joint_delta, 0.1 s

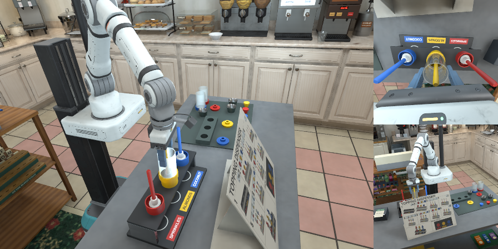R joints 34 31 95 -1 55 -39, 521 -309 206, -3 1 -100, 11 -99 -1, 56. Torso joints 546. Base. Camera 799 -819 690, -31 78 -54, 94 33 -6

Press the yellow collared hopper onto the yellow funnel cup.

R505494514510481489492 B500500500
